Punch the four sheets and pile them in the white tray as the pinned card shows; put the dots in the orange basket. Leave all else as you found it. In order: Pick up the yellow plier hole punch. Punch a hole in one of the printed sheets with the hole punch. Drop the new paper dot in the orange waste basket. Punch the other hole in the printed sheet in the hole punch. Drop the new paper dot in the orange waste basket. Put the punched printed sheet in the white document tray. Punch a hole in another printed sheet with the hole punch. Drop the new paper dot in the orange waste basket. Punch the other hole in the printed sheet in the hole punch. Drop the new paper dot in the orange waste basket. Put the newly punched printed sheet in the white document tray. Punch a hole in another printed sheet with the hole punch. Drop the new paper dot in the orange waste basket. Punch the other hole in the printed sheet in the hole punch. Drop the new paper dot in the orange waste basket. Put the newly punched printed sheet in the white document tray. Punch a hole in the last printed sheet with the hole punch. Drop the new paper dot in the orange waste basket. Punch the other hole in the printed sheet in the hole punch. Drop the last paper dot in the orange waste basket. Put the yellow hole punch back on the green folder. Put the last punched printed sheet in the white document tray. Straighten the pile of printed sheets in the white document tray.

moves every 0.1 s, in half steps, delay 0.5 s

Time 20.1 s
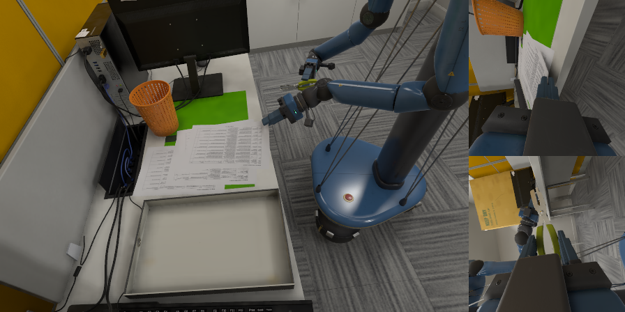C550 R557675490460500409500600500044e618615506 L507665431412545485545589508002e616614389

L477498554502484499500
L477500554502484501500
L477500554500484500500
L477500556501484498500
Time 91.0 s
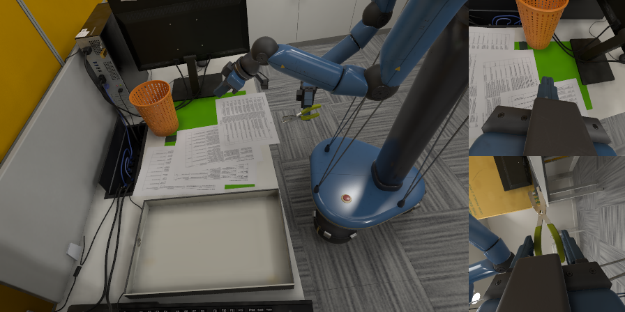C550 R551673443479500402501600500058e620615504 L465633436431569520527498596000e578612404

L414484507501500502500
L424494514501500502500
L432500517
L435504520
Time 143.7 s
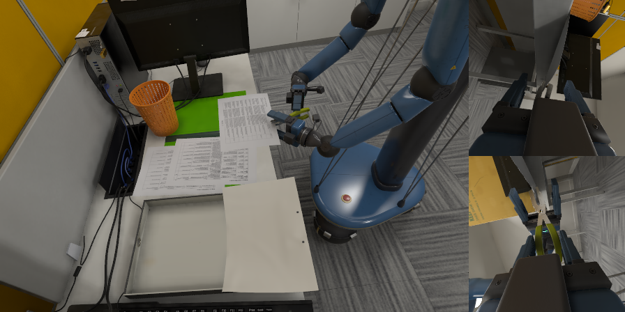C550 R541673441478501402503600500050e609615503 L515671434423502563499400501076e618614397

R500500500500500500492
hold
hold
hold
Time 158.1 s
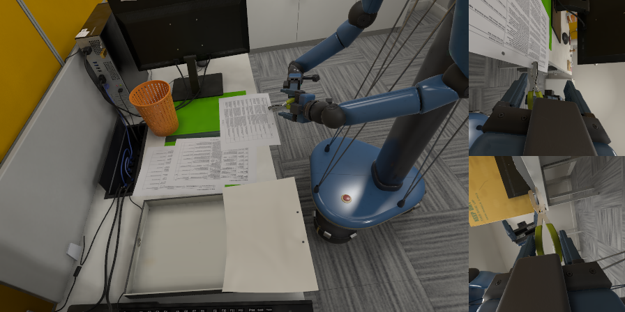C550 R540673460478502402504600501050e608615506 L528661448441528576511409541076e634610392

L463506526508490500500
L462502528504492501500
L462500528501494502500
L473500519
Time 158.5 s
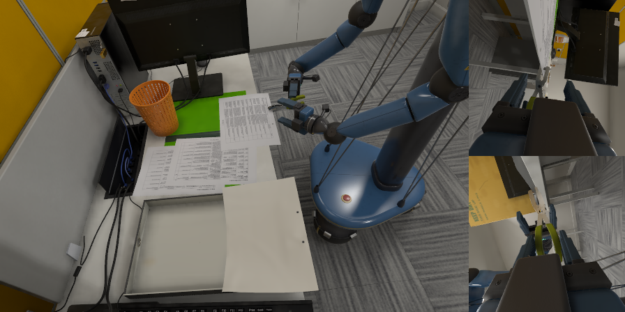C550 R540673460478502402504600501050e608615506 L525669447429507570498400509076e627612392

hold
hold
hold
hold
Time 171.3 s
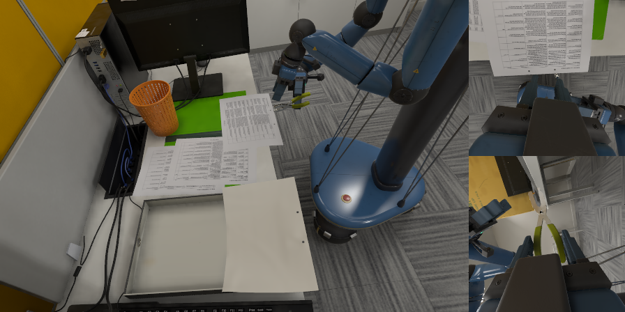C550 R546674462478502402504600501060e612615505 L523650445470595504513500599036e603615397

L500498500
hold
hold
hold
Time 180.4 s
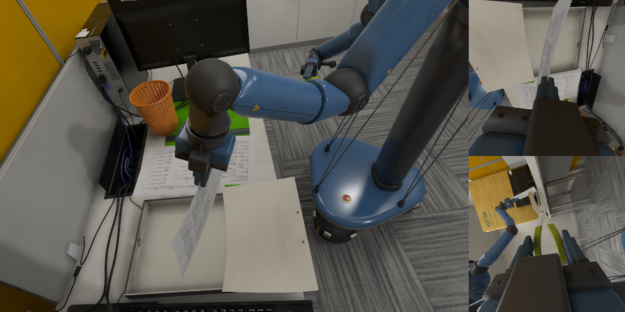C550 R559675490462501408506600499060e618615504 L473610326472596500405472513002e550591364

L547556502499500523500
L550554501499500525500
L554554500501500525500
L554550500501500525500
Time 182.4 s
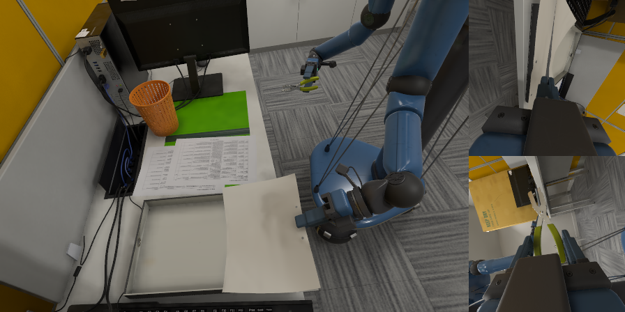C550 R559675490462501408506600499060e618615504 L522652322414550497450414499002e603615397

hold
hold
hold
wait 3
L511496499501500498500
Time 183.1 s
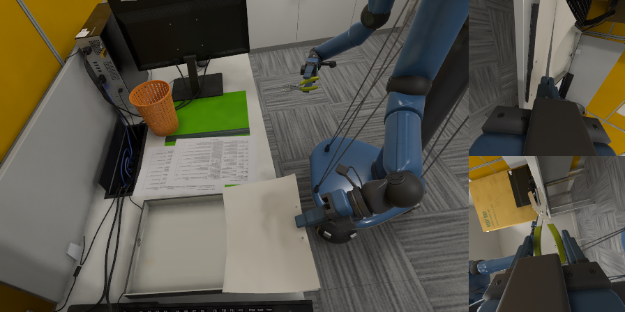C550 R559675490462501408506600499060e618615504 L522652322414550497450414499003e603615398

L528490498500500494500
L532476499501500484500
L524458503500500473500
L505444516500500465500
L481438534502500459500
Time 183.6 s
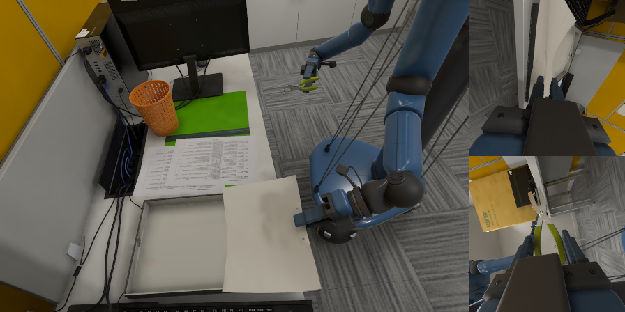C550 R559675490462501408506600499060e618615504 L522652322414550497450414499016e603615398

L461446553500500465500
L449460570499500475500
L446470580501502484500
L446474582500504485500
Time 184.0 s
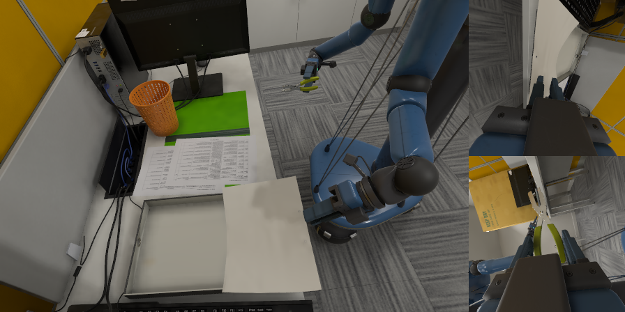C550 R559675490462501408506600499060e618615504 L528645323423563497437422498016e604615398

L453480586493514488500
L462486589486528491500
L476494587481540494500
L488502580478550497500
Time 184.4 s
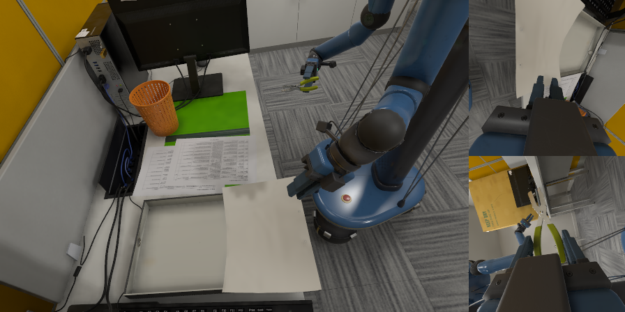C550 R559675490462501408506600499060e618615504 L517634338441581498419441498016e601615395

L494506574477554499500
L495506572475552499500
L495506572475552499500
L495506572475554499500
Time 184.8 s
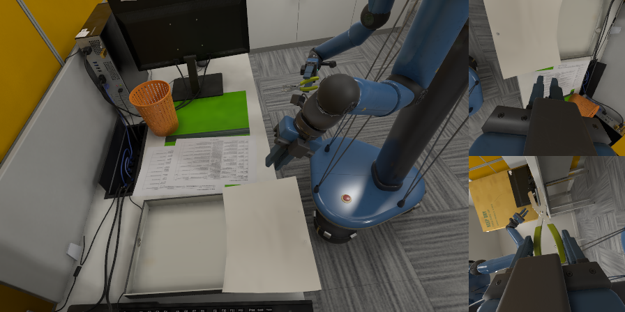C550 R559675490462501408506600499060e618615504 L508630355447585499416448514016e600615395

L495506570475554499500
L495506570475552499500
L495506572478552497500
L495506572478552497500
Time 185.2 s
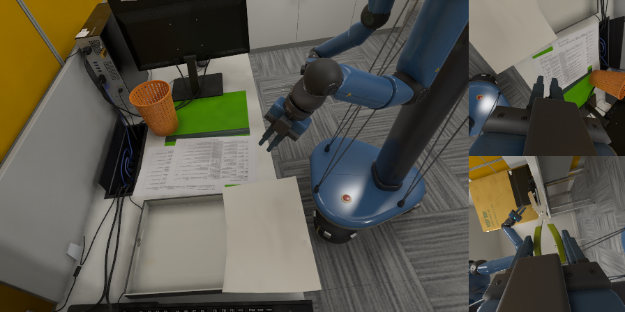C550 R559675490462501408506600499060e618615504 L506632371450586503429456555016e602615397

L495506570475552499500
L495506570475554499500
L495506570475554499500
L496506568475552499500
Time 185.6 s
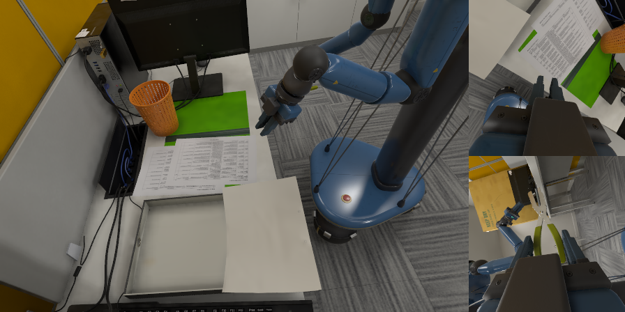C550 R559675490462501408506600499060e618615504 L505633387453588506458471586016e604615397

L497504551484538499500
L499502523494516500500
hold
hold
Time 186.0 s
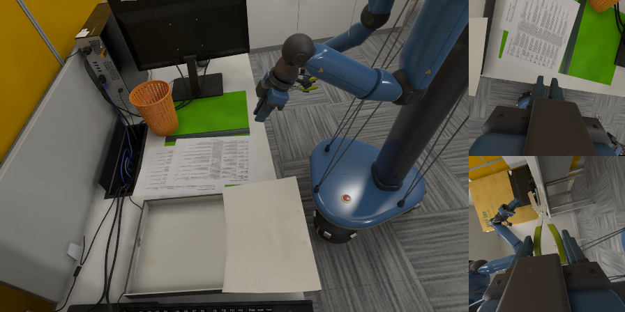C550 R559675490462501408506600499060e618615504 L504635403458590508496490599016e601615397

hold
hold
L474530490496524493514
L448562478493548488500
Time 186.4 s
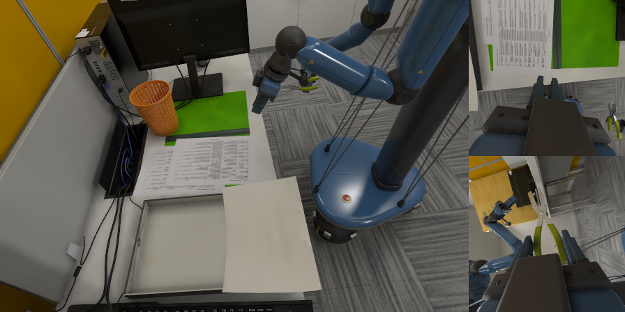C550 R559675490462501408506600499060e618615504 L503636412460591507519501598016e598615398

L439574473494554486500
L441576474491554487500
L447574475493550488500
L456570478495544490500
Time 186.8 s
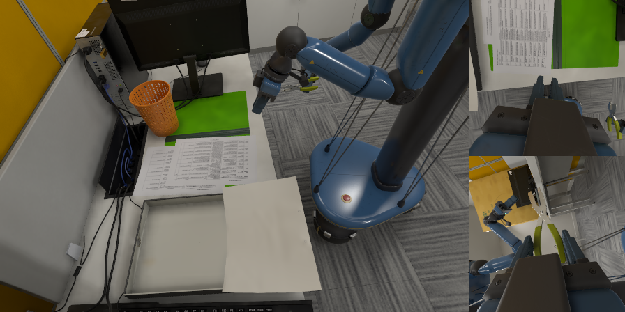C550 R559675490462501408506600499060e618615504 L502636411461592508521501598016e599615398

L474566488495528494500
L491562495
L499546498
L501530498
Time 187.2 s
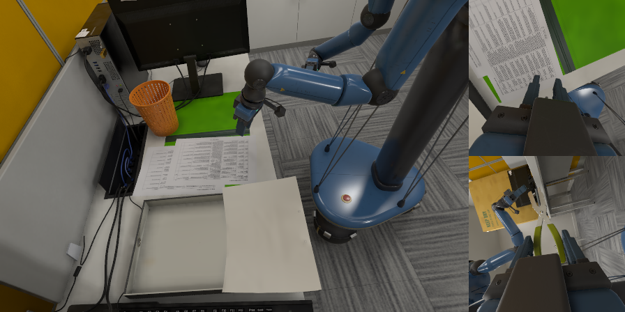C550 R559675490462501408506600499060e618615504 L489653405476596516558501581030e584613397

L502514501500500500500
hold
hold
L500504521500482500500
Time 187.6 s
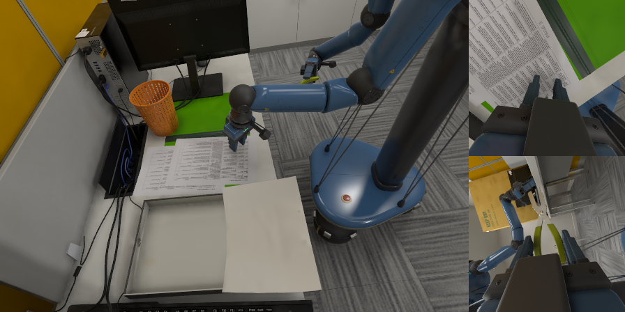C550 R559675490462501408506600499060e618615504 L484668403483597517571500570030e574611396

L497504543500464500500
L496504553500458500500
L496504555500456500500
L498504556500454500500
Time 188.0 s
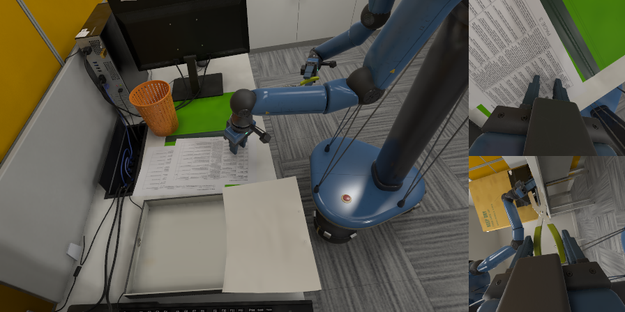C550 R559675490462501408506600499060e618615504 L484670403483597517571500570030e574611396

L498504556500454500500
L498504556500454500500
L498504556502454501500
L498504554502454501500
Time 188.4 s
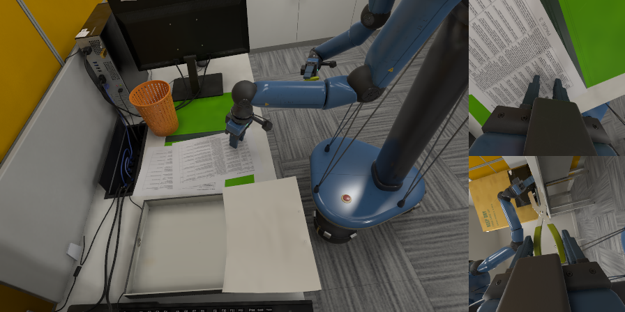C550 R559675490462501408505600499060e618615504 L483670411479597512552500586030e575611398

L498506556500454500500
L498506556500454500500
L498504556500454500500
L499506556500454500500
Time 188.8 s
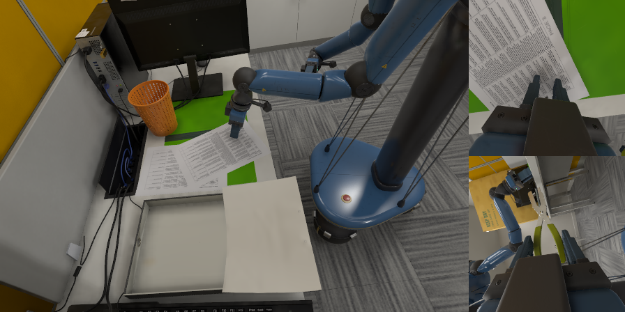C550 R559675490462501408505600499060e618615504 L482670423476597504519501598029e575611403

L502506555502454501500
L503504553502454499500
L502504555501454498500
L502504555500454500500
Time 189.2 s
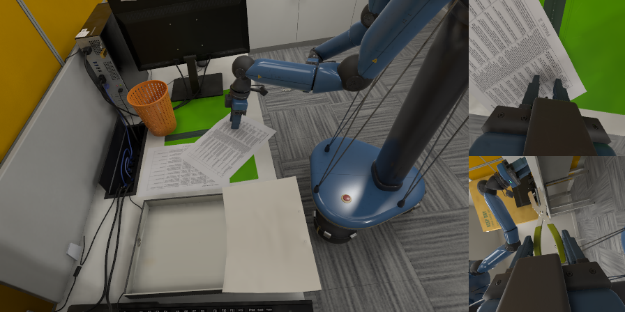C550 R559675490462501408505600499060e618615504 L481669434476597496485501599031e571609408

L502504555500454500500
L501504551500456500500
L501504544500462500500
L503504526500478500500
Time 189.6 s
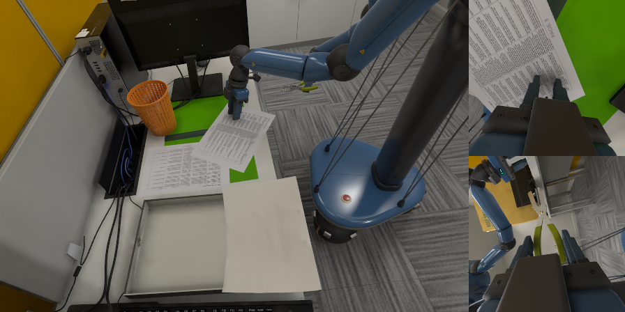C550 R559675490462501408505600499060e618615504 L481670446479597488452500588029e565605416

L503504509
hold
hold
L502504499502494499500
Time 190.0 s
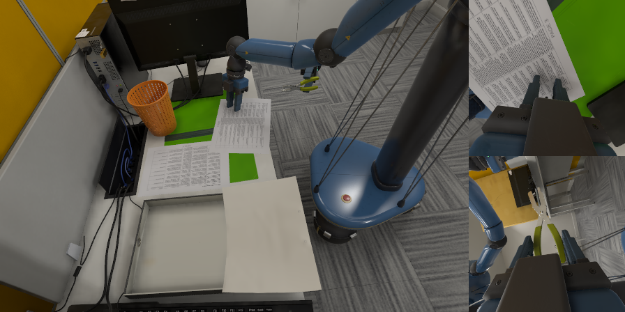C550 R559675490462501408505600499060e618615504 L481670457484597481426500567029e558598425

L502504499501488498500
L502504499500486500500
R499500496 L502504499500486500500
R496498478500498500500 L502496499
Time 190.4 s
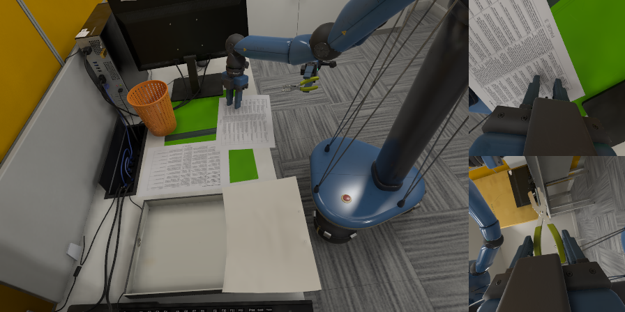C550 R559675490462501408506600499060e618615504 L481670460485597480422500562029e555595428

R492498458500496500500 L502484499
R491496449500494500500 L502458499500502500500
R491496447500494500500 L512438495499510502500
R493498448499494502500 L538446486499528502500
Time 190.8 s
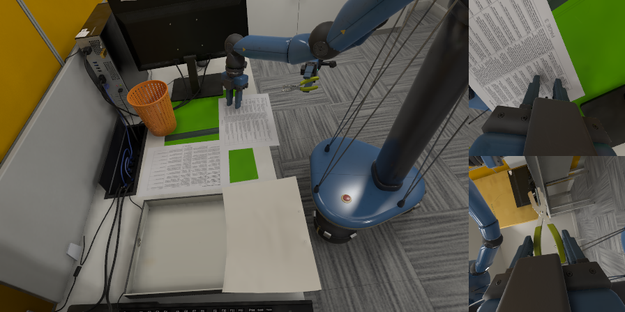C550 R559675490462501408505600499060e618615504 L482670460486597480417500556029e555595429

R493498448499494502500 L562466475499548502500
R493496448500496500500 L574478470499556502500
R491496447500496500500 L576484471498558501500
R491498447500494500500 L576486471498558501500
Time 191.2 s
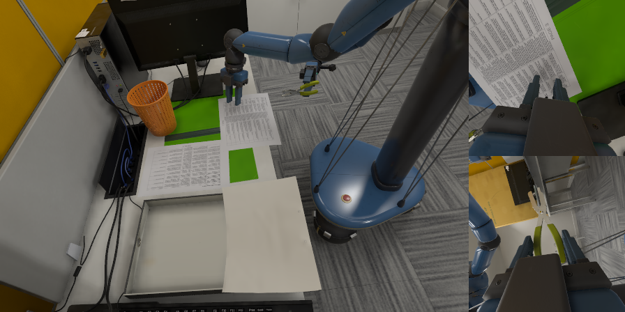C550 R557674481465501406506600499060e621615502 L482663459487597480417500555030e556596428

R491498449500494500500 L575486473498558501500
R491496449500494500500 L575486473498558501500
R491496449500494500500 L576486471499558502500
R491498449500496500500 L576486471499558502500
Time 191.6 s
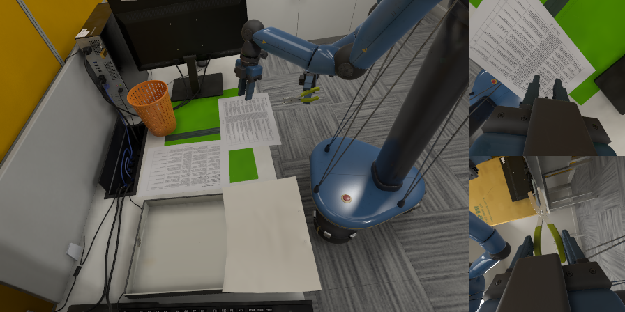C550 R556674469469501405506600499060e624615501 L496656455479597486441499581030e571607419

R491498449500496500500 L571486474497554503500
R491496449500494500500 L544490486498532501500
R489496453499494502500 L513498498500510500500
R492498470
